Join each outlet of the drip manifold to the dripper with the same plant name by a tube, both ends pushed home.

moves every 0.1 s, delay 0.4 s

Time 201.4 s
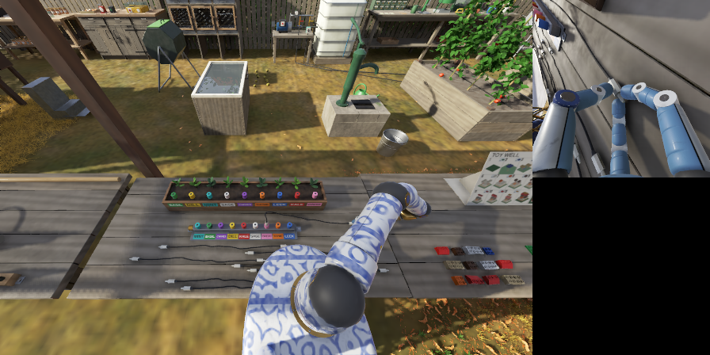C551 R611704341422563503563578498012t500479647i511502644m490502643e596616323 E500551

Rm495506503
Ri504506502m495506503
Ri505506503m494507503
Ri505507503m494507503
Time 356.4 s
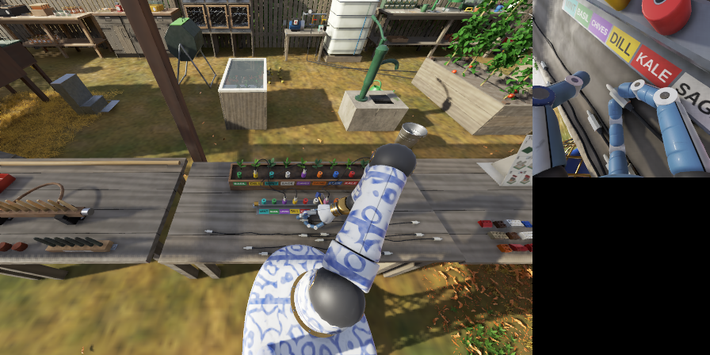C551 R549704344429571501571571499035t500448647i513497641m489497640e580581326 E500551

R514452508508488477500
R515455509509488476500
R515458509510488477500
R515467509510487477500
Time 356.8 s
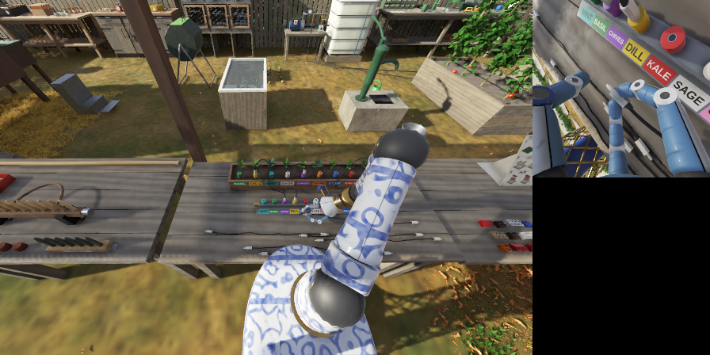C551 R551690345435576502576565504035t500448647i513497641m489497640e571563319 E500551

R516477509510486478500
R517488509511485479500
R518496509512485479500
R517499509512486480500
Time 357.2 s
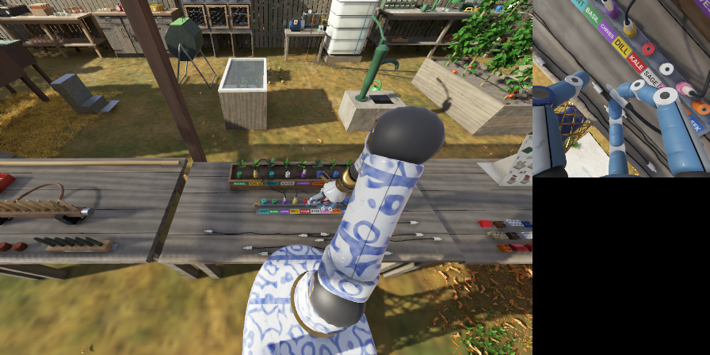C551 R559668349467594506591530527035t500448647i513497641m489497640e554544304 E500551

R517500508512486480500
R518501508513485480500
R519503508513485480500
R520507507513486480500
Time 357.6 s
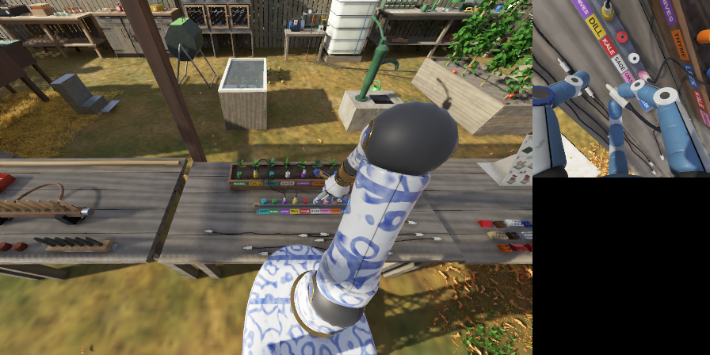C551 R567662353496598518587495548035t500448647i513497641m489497640e546538295 E500551

R520511508514486480500
R521515508515486481500
R521520509515486482500
R520529511514487484500
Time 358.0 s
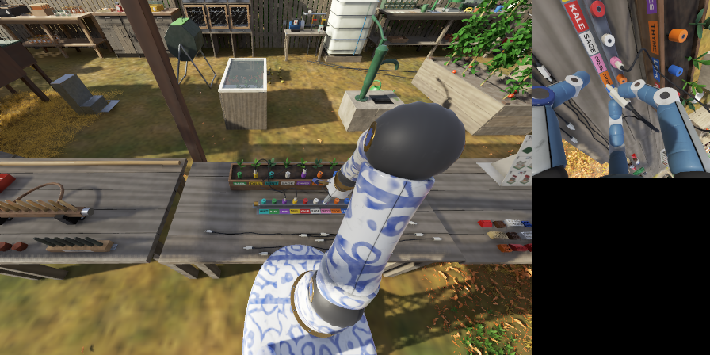C551 R574662357515593535572466561035t500448647i513497641m489497640e546537293 E500551

R518536512512489487500
R513535510508494493500
R506528507
R502516503501500499500
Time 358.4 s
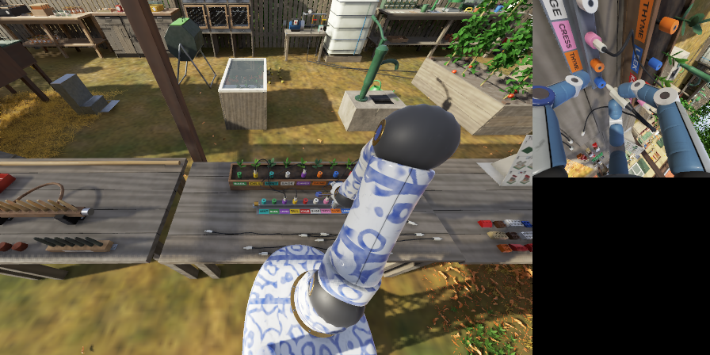C551 R585668362530574560540433562035t500448647i513497641m489497640e556544303 E500551

hold
hold
hold
hold
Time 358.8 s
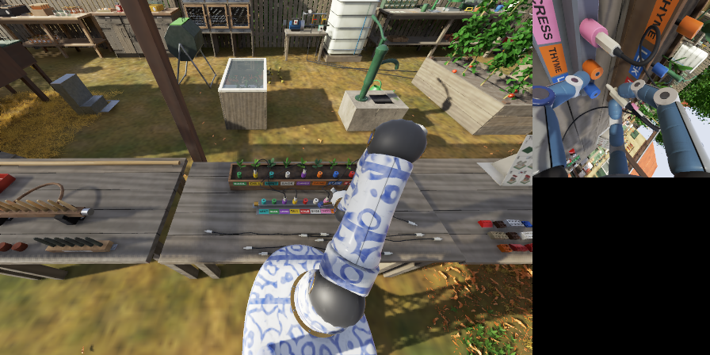C551 R590681367531562572526422557035t500448647i513497641m489497640e566560319 E500551

hold
hold
hold
hold
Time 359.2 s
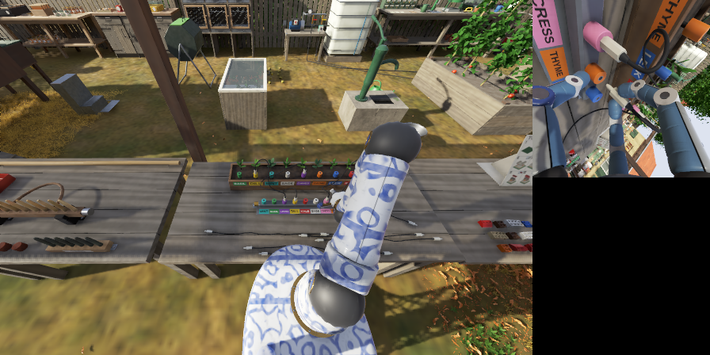C551 R590683367532562572525421557035t500448647i513497641m489497640e566562320 E500551

hold
hold
hold
hold
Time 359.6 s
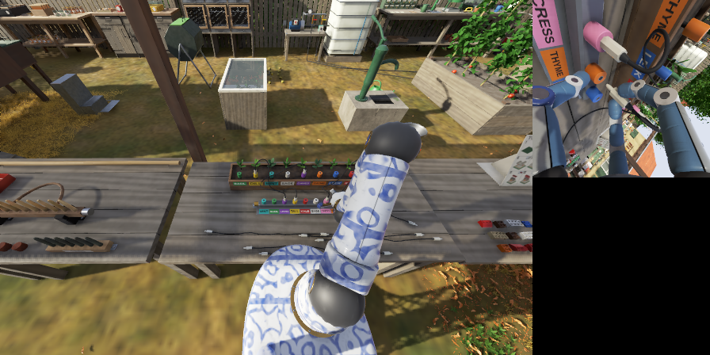C551 R590683367532562572525422557035t500448647i513497641m489497640e566562320 E500551

R500502500501500500500
R499505499501499499500
R498506499502499499500
R498505499502500499500
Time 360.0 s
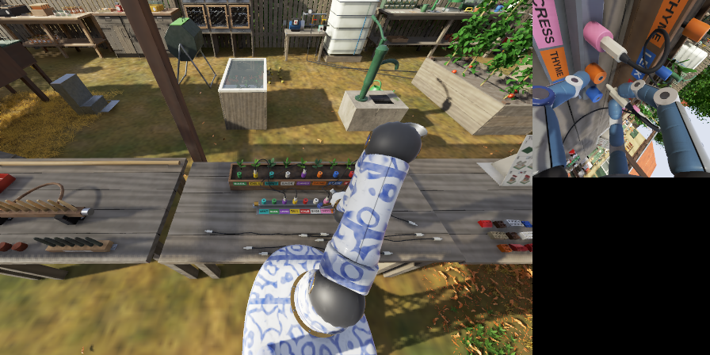C551 R590683367532562572525422557035t500448647i513497641m489497640e566562320 E500551

R500504499
R501504500
R502505501
R502505502
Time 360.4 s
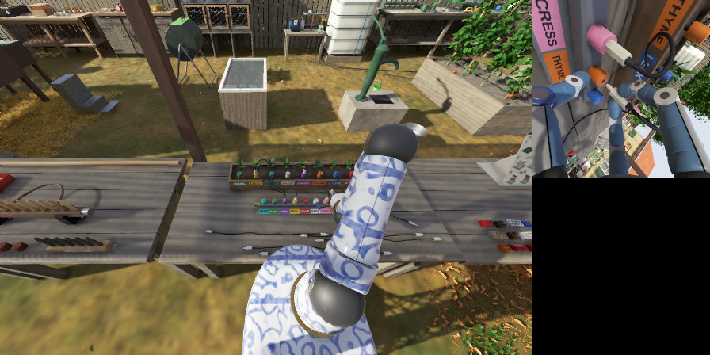C551 R590684367532560573524420555035t500448647i513497641m489497640e567565322 E500551

R501504501
R500504499
R499505498
R499506499
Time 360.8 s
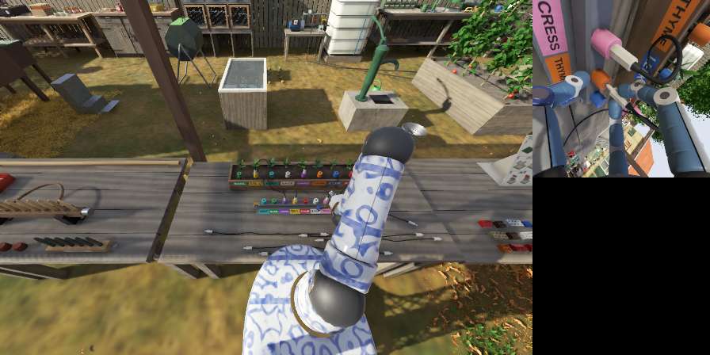C551 R590686367532560573524420555035t500448647i513497641m489497640e568567324 E500551

R499506499
R500506499
R500504500
R500501501
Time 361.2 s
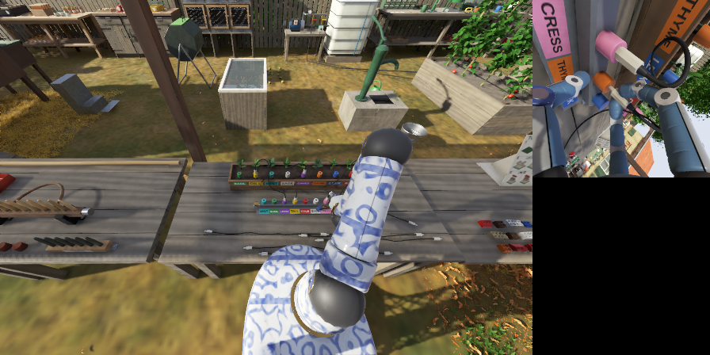C551 R590688367532559574524420554035t500448647i513498641m489498640e569569325 E500551

R500501501
hold
hold
hold
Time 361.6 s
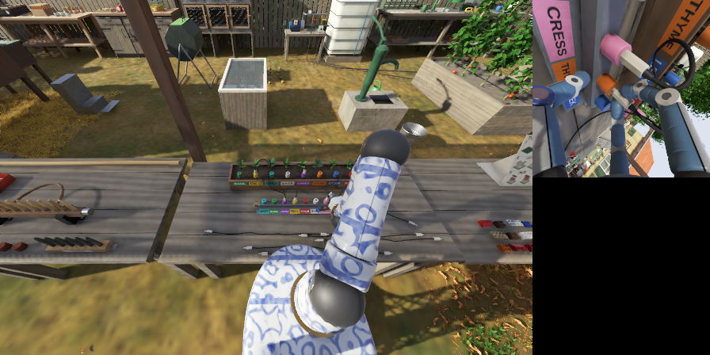C551 R590689366532559574524419554035t500448647i513500642m490500640e569570326 E500551

R500501500498500501500t500505500i505510505m493510506
R500501500496501502500t500511500
R500500501490504506500t500512500
R500497502483507511500t500512500
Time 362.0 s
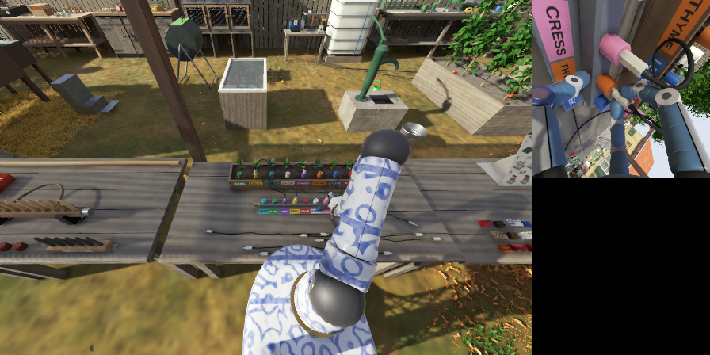C551 R590689367532559574524420554035t500448647i513500642m490500640e569570325 E500551

R500492500475509516500t500512500i501502501m499502501
R501489500470511520500t500512500
R502486502468512521500i507505500m492505500
R503485504468512521500
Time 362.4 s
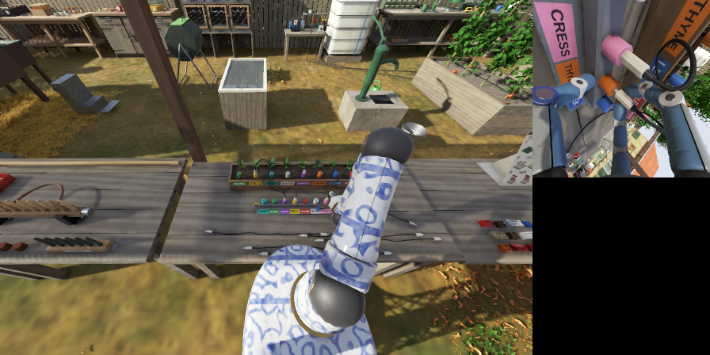C551 R590689366532566568529425559037t500456647i516508646m484508646e567566323 E500551

R503487506473510518500
R503492505479507513500
R502496503488504507500
hold
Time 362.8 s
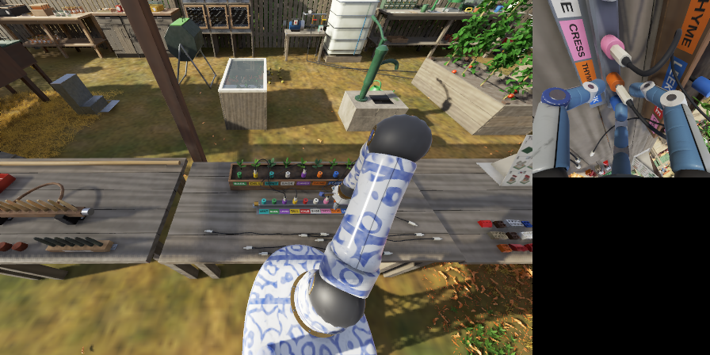C551 R590686366518593532554464576032t500470647i518511647m482510647e562554315 E500551

hold
hold
R499501501t500503500i498499500m502499500
R498501502t500506500i496497500m504498500
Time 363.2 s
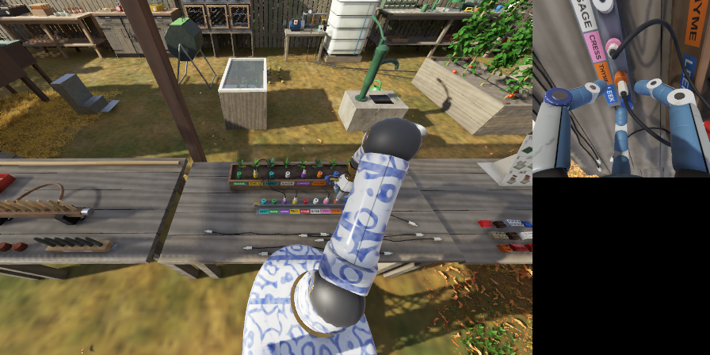C551 R591682366500600501566499575041t500471647i524514646m475514646e563559318 E500551

hold
Rt500506500i496497500m504498500
R500501500t500505500i496498500m504498500
Rt500505500i496498500m504498500
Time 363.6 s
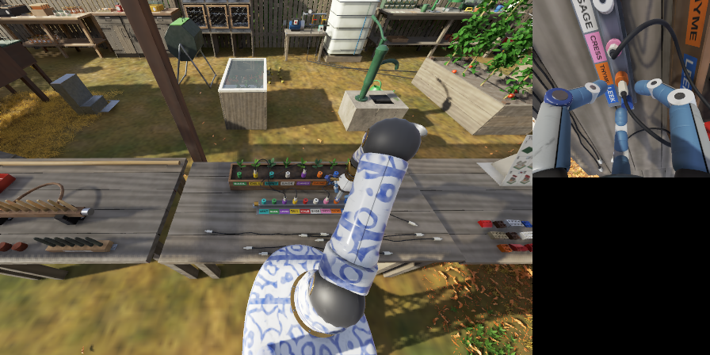C551 R591682367500600500567500575041t500472647i524514646m475514646e563559319 E500551

Rt500505500i496498500m504498500
Rt500505500i496498500m504498500
Rt500505500i496498500m504498500
Rt500505500i496498500m504497500
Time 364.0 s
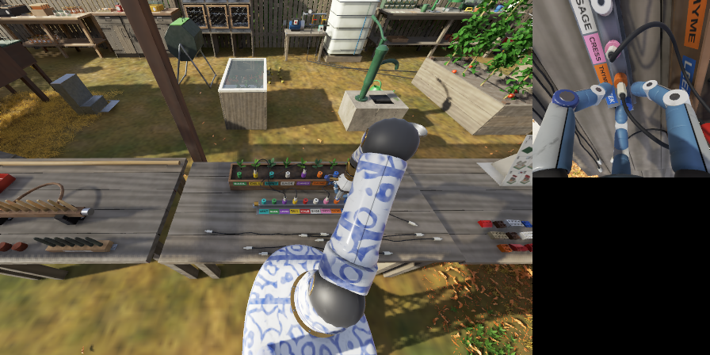C551 R590683367500600500567500575029t500479647i520511647m480512646e563560319 E500551

Rt500505500i496497500m504497500
R500500500t500505500i496497500m504497500
Rt500505500i496497500m504498500
R500501500t500500499i495498500m504498500
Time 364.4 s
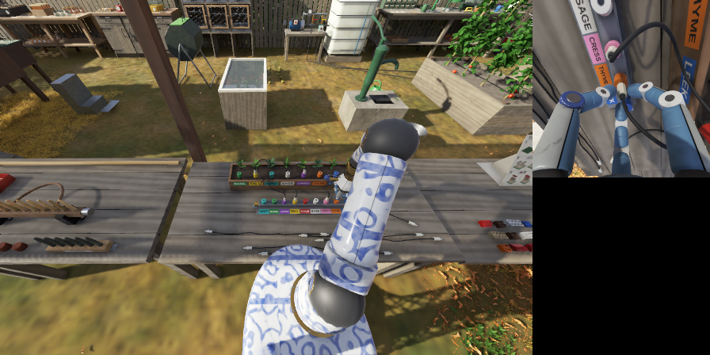C551 R590683367500600500567500575018t500485647i515509647m484510646e563560319 E500551

R500502499t500505497i494497497m506497497
R500503498t500507496i493496495m507496495
R499504498m506496496
R499505499t500506498
